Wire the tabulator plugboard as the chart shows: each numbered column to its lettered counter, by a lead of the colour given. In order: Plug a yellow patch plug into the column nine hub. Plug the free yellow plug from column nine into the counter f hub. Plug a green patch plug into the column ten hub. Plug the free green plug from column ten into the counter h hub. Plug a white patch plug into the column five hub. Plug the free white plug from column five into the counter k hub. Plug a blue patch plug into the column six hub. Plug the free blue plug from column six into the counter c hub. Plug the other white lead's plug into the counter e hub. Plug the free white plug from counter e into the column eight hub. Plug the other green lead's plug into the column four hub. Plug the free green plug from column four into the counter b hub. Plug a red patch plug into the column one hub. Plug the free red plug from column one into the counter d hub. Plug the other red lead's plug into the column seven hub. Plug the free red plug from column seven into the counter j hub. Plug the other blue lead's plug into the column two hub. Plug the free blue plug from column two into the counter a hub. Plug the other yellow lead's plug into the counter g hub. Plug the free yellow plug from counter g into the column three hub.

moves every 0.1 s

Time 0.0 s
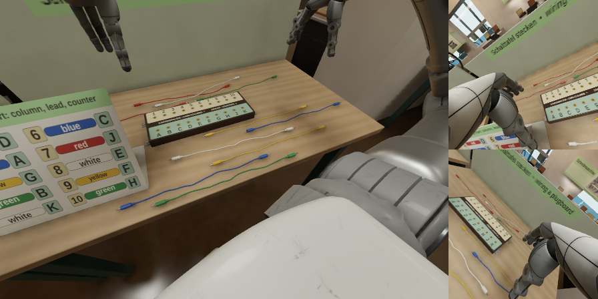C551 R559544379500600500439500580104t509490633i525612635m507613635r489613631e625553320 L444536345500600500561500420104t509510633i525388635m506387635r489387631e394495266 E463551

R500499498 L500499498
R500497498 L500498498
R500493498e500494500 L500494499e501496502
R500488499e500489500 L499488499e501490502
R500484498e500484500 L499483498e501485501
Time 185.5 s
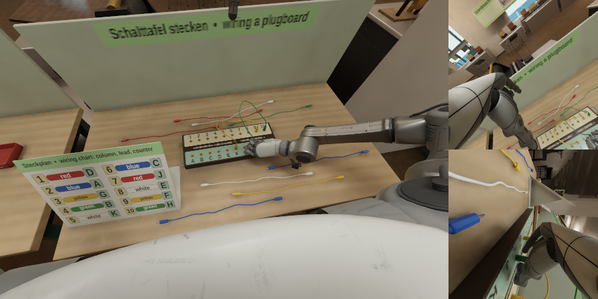C559 R531660352469558575406495466013t516530622i518571624m507547574r489546565e630572305 L502533359500600500518500402074t509510633i516388634m506453580r489456571e422491311 E490559

Rt500501500m499500506
R499497498r500499504
R500488496i500499500m500500502r500499502
R501476493
R502464491
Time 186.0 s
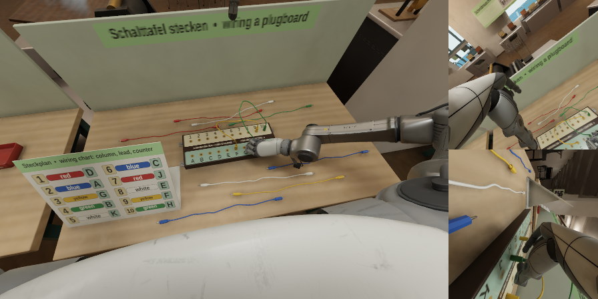C559 R532655351469558575406495466012t516530623i518571624m506547580r489544571e632569303 L502533359500600500518500402074t509510633i516388634m506453580r489456571e422491311 E490559

R501456491
R498447495
R493444501500499499500
R483455512498497498500
R476468520497495497500
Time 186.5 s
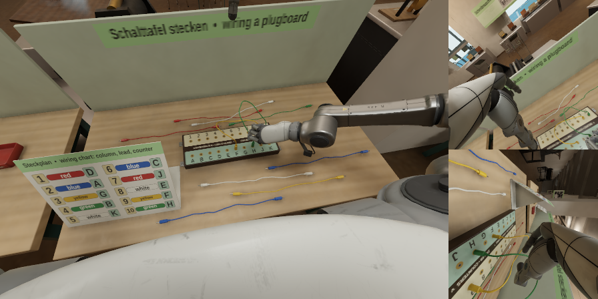C559 R529630352469560574407496464012t516530623i518571624m507547580r489544571e635551304 L502533359500600500518500402074t509510633i516388634m506453580r489456571e422491312 E490559

R478475519498494497500
R485478512498495496500
R492481505498496496500
R497486501499497497500
R499492500
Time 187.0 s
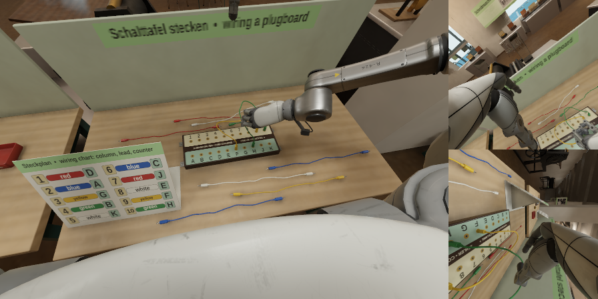C559 R523620357466563570410500457012t516530623i518571624m507547580r489544571e623529317 L502533359500600500518500402074t509510633i516388634m506453580r489456571e423491311 E490559

hold
hold
hold
hold
hold
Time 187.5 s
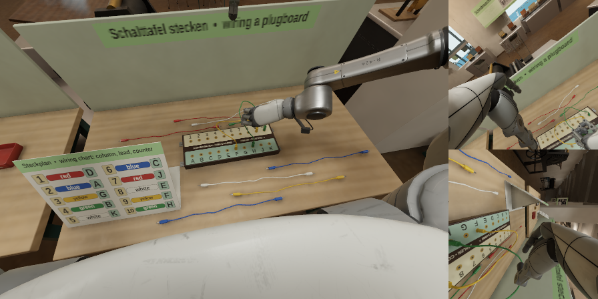C559 R523619358466564569410500456012t516530623i518571624m507547580r489544571e622527317 L502533359500600500518500402074t509510633i516388634m506453580r489456571e423491311 E490559

R498499497
hold
hold
R499499498
B500501500
B500510500
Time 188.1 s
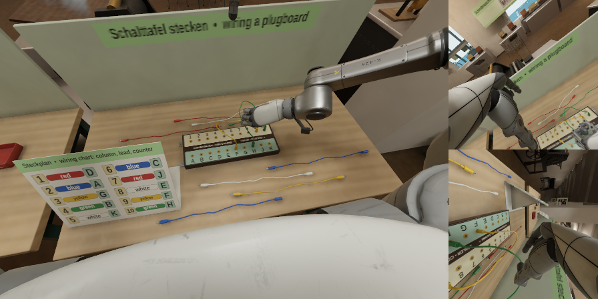C559 R523619357466564569410500456012t516530623i518571624m507547580r489544571e622528317 L502533359500600500518500402074t509510633i516388634m506453580r489456571e422491311 E490559

B499525500
B499538500
R492498497500500499500 B499543501
B499539501
B499525501
